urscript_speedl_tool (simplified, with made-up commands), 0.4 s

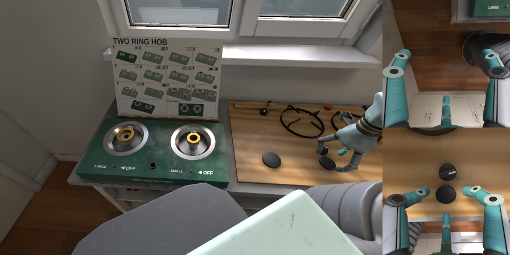R 503 509 307, 0 100 -1, 81 0 -58, 71, tips 0 -44 146, 38 22 146, -38 22 146. L -504 275 121, 0 100 0, 90 0 43, 142, tips 0 82 147, 71 -41 147, -71 -41 147. Base. Head -25 49. Camera 561, 0 75 66, 100 0 0

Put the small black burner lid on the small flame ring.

right: speedl(in_tool([-0.002, -0.002, 0.001, 0.00, 0.00, 0.00]), a=5)
right: rq_move(127)
right: set_thumb([0.000, 0.000, 0.000])
right: set_index([0.000, 0.000, 0.000])
right: set_middle([0.000, 0.000, 0.000])
left: speedl(in_tool([0.001, 0.000, 0.000, 0.00, 0.00, 0.00]), a=5)
left: rq_move(0)
left: set_thumb([0.000, 0.000, 0.000])
left: set_index([0.000, 0.000, 0.000])
left: set_middle([0.000, 0.000, 0.000])
set_base([0.000, 0.000, 0.000])
set_head([0.00, 0.00])
